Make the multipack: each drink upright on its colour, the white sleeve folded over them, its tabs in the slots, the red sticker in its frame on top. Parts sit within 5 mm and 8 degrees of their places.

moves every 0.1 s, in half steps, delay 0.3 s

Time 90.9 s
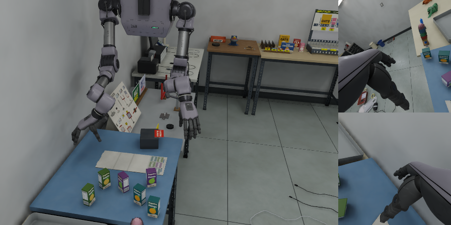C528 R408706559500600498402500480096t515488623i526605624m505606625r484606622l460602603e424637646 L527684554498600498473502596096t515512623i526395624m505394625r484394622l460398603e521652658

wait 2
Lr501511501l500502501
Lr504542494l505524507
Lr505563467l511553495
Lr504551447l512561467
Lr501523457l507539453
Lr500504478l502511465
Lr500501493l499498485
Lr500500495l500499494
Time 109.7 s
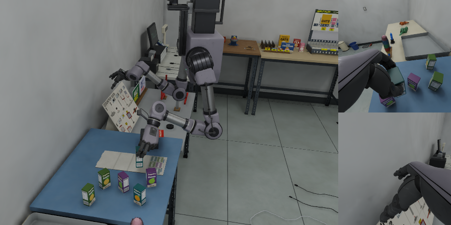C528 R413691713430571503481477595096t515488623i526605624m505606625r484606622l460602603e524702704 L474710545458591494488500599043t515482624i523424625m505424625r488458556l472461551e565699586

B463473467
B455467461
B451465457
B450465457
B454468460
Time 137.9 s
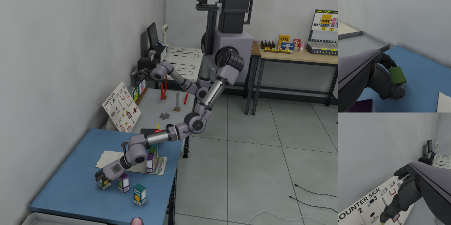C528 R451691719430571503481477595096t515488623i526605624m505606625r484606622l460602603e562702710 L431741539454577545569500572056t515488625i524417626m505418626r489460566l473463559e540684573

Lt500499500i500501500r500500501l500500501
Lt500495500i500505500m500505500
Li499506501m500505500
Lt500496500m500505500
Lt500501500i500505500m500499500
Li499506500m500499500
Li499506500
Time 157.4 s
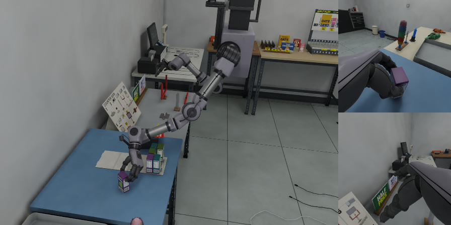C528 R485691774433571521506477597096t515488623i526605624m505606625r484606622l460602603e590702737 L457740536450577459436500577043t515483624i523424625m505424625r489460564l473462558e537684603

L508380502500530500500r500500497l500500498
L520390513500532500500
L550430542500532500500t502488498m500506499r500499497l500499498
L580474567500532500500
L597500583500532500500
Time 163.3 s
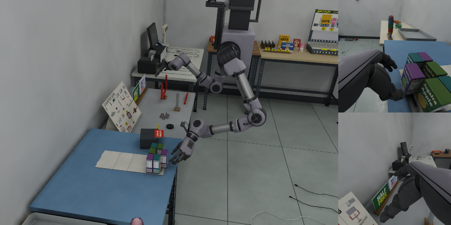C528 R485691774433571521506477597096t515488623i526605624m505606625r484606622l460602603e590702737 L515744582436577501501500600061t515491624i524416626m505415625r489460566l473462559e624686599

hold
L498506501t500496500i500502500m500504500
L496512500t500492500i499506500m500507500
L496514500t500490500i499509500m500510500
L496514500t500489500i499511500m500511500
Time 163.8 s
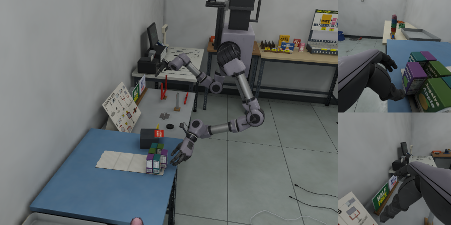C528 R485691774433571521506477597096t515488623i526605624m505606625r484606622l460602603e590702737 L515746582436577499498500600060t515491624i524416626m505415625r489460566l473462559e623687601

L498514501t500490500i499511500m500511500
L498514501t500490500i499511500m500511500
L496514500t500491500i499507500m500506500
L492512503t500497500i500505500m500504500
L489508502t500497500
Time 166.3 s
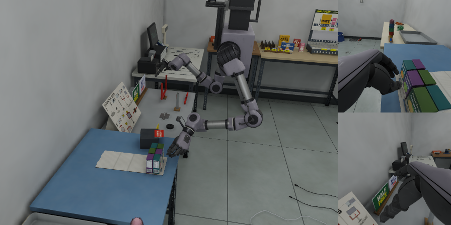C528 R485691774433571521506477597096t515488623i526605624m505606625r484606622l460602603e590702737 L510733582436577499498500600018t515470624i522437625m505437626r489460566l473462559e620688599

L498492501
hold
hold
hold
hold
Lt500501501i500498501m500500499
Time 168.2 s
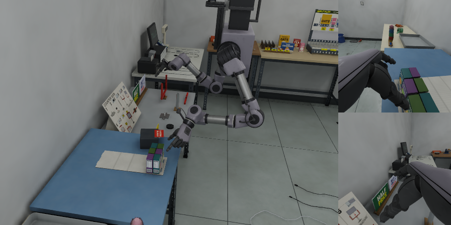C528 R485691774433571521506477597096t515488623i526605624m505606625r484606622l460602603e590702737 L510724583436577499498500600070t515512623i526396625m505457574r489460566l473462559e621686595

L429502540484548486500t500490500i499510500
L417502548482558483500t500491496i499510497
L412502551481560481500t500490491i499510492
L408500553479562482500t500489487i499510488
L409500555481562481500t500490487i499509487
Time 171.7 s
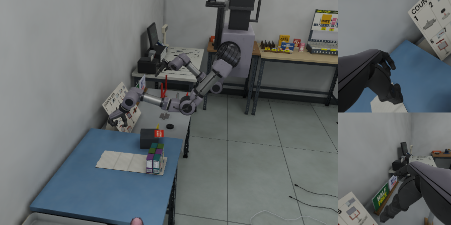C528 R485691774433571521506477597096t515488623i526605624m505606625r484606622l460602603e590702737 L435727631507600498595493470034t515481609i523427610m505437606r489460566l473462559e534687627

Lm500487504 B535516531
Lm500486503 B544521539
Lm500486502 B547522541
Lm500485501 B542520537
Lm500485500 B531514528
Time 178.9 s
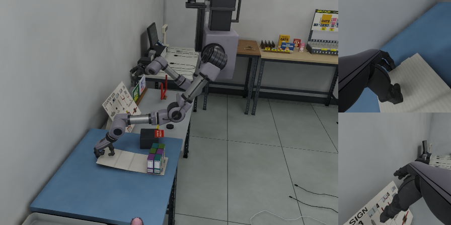C528 R443691743430571509489477597096t515488623i526605624m505606625r484606622l460602603e553702724 L420753593507600499599493487041t515480608i524423611m505425631r489460566l473462559e518688608

Lm500516493
Lm500515492
L502500499m500510494
Lm500503498
Lm500495502
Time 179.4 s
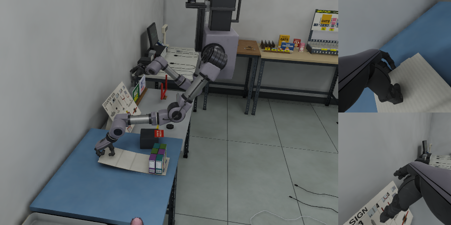C528 R443691743430571509489477597096t515488623i526605624m505606625r484606622l460602603e553702724 L421753593507600499599493486028t515481608i523427610m505448623r489460566l473462559e518688608

Lm500488506
L502498499m500484507
L503482498m500485506
L506466498m500499500
L512452497m500510496
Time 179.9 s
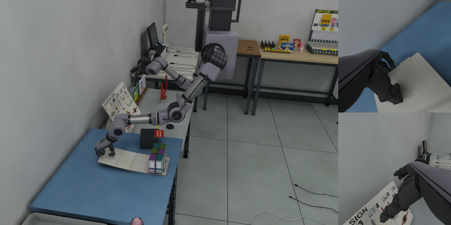C528 R443691743430571509489477597096t515488623i526605624m505606625r484606622l460602603e553702724 L421754593507600499599493486031t515481608i523427610m505442625r489460566l473462559e518688608

L515442498m500516494
L524432497m500516493
L536422496501500502500m500515492
L550414492500500504500m500510494
L562406489502500506500m500501499
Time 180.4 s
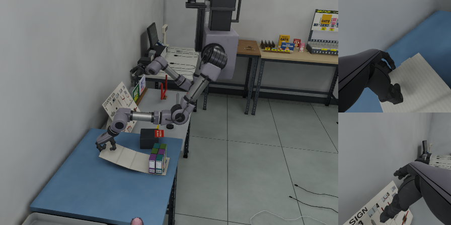C528 R443691743430571509489477597096t515488623i526605624m505606625r484606622l460602603e553702724 L424741592507600499599493487030t515481608i523427610m505444625r489460566l473462559e522691606

L572408490503500508500m500490505
L581412489502500511500m500485508
L585424489502500511500m500484507
L587434488502502511500m500484505
L574450489504502510500m500493502
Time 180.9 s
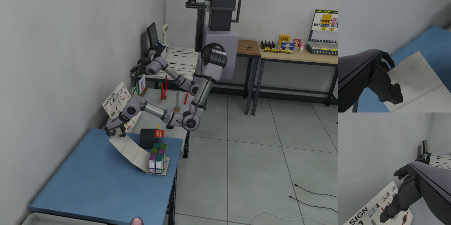C528 R443691743430571509489477597096t515488623i526605624m505606625r484606622l460602603e553702724 L439717590500600500599500487029t515481608i523427610m505446624r489460566l473462559e536696598

L555468494504500507500m500505498
L527486497m500512496
L507496500
L500500500m500510496
Lm500511495
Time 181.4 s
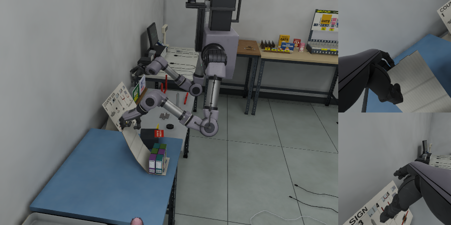C528 R443691743430571509489477597096t515488623i526605624m505606625r484606622l460602603e553702724 L458703588491600501599509487035t515481608i523426610m505435628r489460566l473462559e558693579

Lm500512494
hold
L500500500m500502500
Lm500495503
Lm500489505
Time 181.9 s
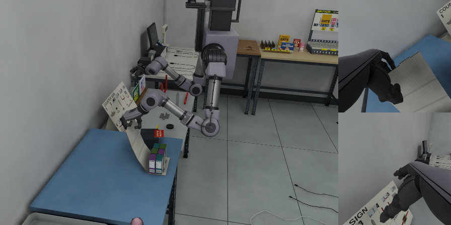C528 R443691743430571509489477597096t515488623i526605624m505606625r484606622l460602603e553702724 L458703588491600501599509487028t515481608i523427610m505449622r489460566l473462559e559692577

L498500501m500485506 B499500500
L496500500m500486504 B497500500
L493500500m500493501 B496501500
L491500501m500504498 B495501500
L487500501m500510497 B494501500
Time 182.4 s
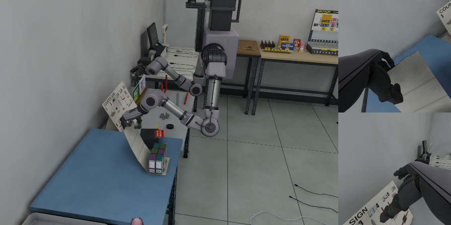C528 R443691743430571509489477597096t515488623i526605624m505606625r484606622l460602603e553702724 L458703588491600501599509487034t515481608i523427610m505436629r489460566l473462559e559692577

L486500504m500510497 B493501500
L486500504m500510497 B493501500
L482500502m500511495 B492502500
L481500503m500511495 B490502500
L479500504m500508495 B489502500
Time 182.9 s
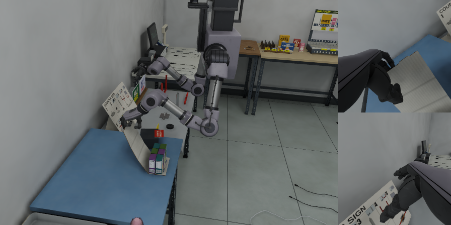C528 R446691743430571509489477597096t515488623i526605624m505606625r484606622l460602603e556702724 L458703588491600502599509487032t515481608i523427610m505440626r489460566l473462559e559693580

L478500502m500502499 B488502500
L474500504m500495502 B487502500
L474500504m500489505 B486502500
L473500505m500484506 B486502500
L470500505m500486505 B486503500
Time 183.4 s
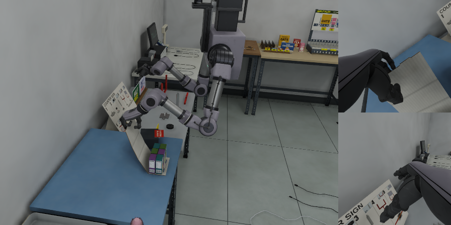C528 R452691742430571509489477597096t515488623i526605624m505606625r484606622l460602603e561702723 L458703588491600502599509487027t515481608i523427610m505449622r489460566l473462559e557695584

L470500505m500493502 B485503501
L470500505m500505498 B484503501
L468500506m500510497 B484503500
L465500505m500510497 B483503500
L465500505m500509497 B483503500
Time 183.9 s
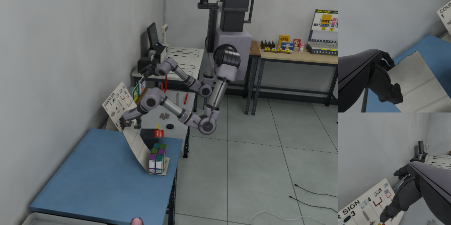C528 R460691740430571509489477597096t515488623i526605624m505606625r484606622l460602603e569702721 L458703588492600502599509487037t515481608i523426610m505431629r489460566l473462559e557695589

L467500504m500511495 B483503500
L467500504m500511494 B483503500
L468500506 B484502500
L467500507m500502498 B483502500
L467500507m500497501 B483503500
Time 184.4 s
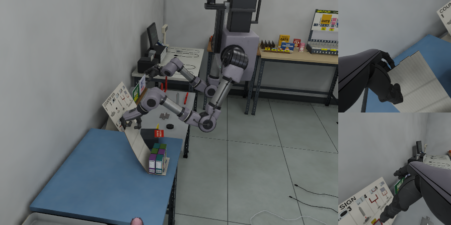C528 R469691739430571509489477597096t515488623i526605624m505606625r484606622l460602603e578702720 L458703588492600502599509487029t515481608i523427610m505446624r489460566l473462559e557693593

L468500506m500491504 B484503500
L469500503m500488506 B484503500
L468500506m500488505 B485503500
L473500505m500494503 B485503500
L472498504m500503500 B486502501
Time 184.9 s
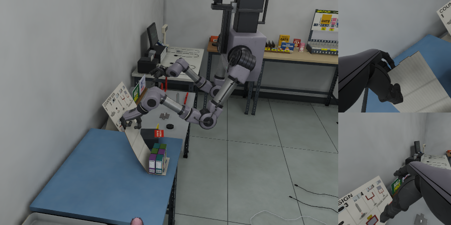C528 R478691737430571509489477597096t515488623i526605624m505606625r484606622l460602603e587702719 L458703588492600501599508487031t515481608i523427610m505442625r489460566l473462559e558690596

L474500504m500508497 B487502501
L473500505m500508497 B487502500
L476500503m500509495 B488502500
L481498503m500510494 B489502500
L481498503m500509494 B490502500
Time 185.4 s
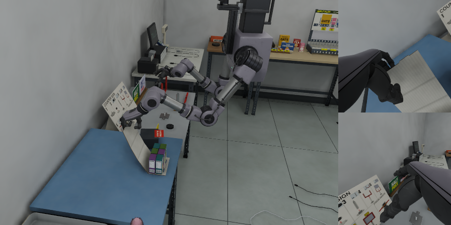C528 R486691736430571509489477597096t515488623i526605624m505606625r484606622l460602603e595702717 L458703588492600501599509487033t515481608i523427610m505439628r489460566l473462559e559687598

L482500502 B491502500
L483500503m500501500 B492501500
L487500501m500496503 B493501500
L489500502m500494505 B494501500
L491500501m500492505 B495501500
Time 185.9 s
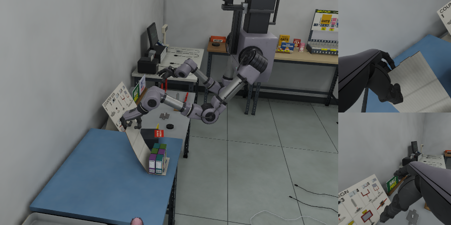C528 R491691735430571509489477597096t515488623i526605624m505606625r484606622l460602603e601702716 L458703588491600501599509487028t515481608i523427610m505448622r489460565l473462559e560684598

L494500502m500492504 B497501500
L496500500m500496501 B498500500
L496500500m500502498
L498500501
hold
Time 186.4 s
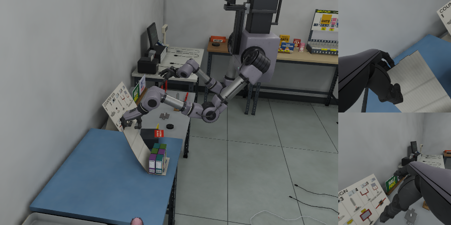C528 R494691734430571509489477597096t515488623i526605624m505606625r484606622l460602603e604702716 L458703588492600501599509487034t515481608i523427610m505437629r489460566l473462559e561682599

hold
hold
L531494497
L563490491
L587490488
L597492486
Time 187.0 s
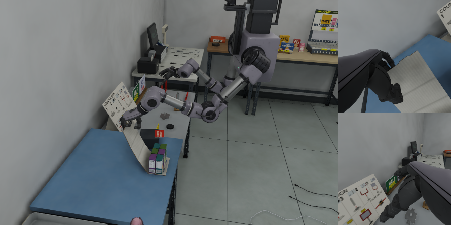C528 R494691735430571509489477597096t515488623i526605624m505606625r484606622l460602603e604702716 L458703588491600502599509487033t515480608i523427610m505439627r489460566l473462559e561682599

L603498487501502497500m500505498
L603506487
L599510487
L593510486m500503500
L593510486m500500501
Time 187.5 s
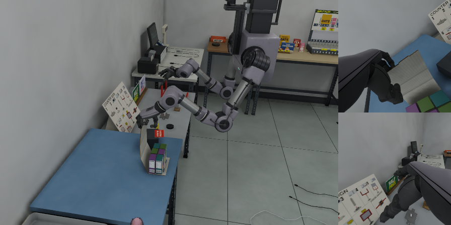C528 R494691735430571509489477597096t515488623i526605624m505606625r484606622l460602603e604702716 L482699584490599501598510486034t515480608i523427610m505436627r489460565l473462559e578692592

L593512486m500501500r500500501
L591522487500500500500m500501499
L585534489502500503500m500502499
L579554490503500508500m500502499
L568570492502500511500
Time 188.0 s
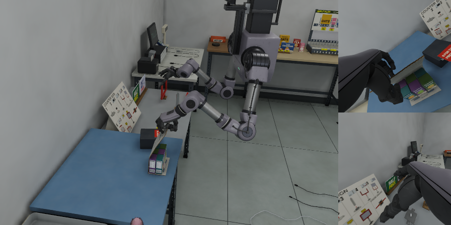C528 R494691735430571509489477597096t515488623i526605624m505606625r484606622l460602603e604702716 L507702581490600501599510486033t515480608i523427610m505438627r489460566l473462559e604694575

L555582494503500512500
L539586494503500512500
L526588496500500512500
L518586498500500512500
L509582499501500513500
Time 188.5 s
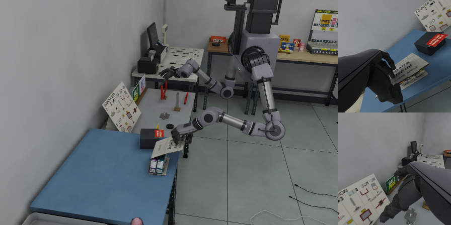C528 R494691735430571509489477597096t515488623i526605624m505606625r484606622l460602603e604702716 L525719579482598503597519487033t515480608i523427610m505439627r489460566l473462559e636685562

L500576500502500515500
L489566502505500518500
L483556503504500521500
L485540502502498518500
L491524501500498512500
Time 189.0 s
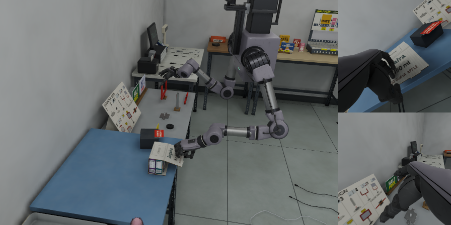C528 R494691735430571509489477597096t515488623i526605624m505606625r484606622l460602603e604702716 L527740578469595504594532487032t515480608i523427610m505440626r489460566l473462559e645690575

L500510500500500504500
L513500499
L537490495500500493500
L557478493498500489500
L557450493499500487500
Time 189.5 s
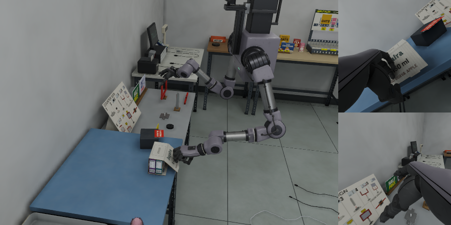C528 R494691735430571509489477597096t515488623i526605624m505606625r484606622l460602603e604702716 L525747579458591505590542488032t515480608i523427610m505441626r489460566l473462559e644693581

L538422497499500484500
L507396500497502481500
L482380505497502481500
L465374508497500481500
L457380511497500481500
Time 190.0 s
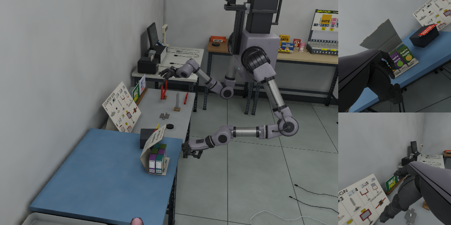C528 R494691735430571509489477597096t515488623i526605624m505606625r484606622l460602603e604702716 L537734577469595504594531487032t515480608i523427610m505440626r489460566l473462559e654683570

L446386513498500482500
L442400513499500487500
L448426511499500491500
L461450510498500494500
L482476505
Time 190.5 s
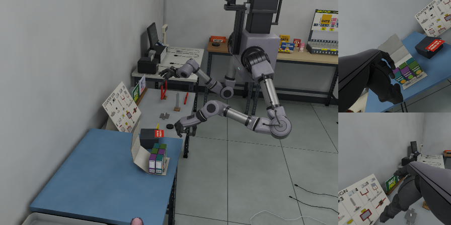C528 R494691734430571509489477597096t515488623i526605624m505606625r484606622l460602603e604702716 L527703579486599502598514487032t515480608i523427610m505440626r489460566l473462559e636673548

L496494500
hold
hold
hold
hold
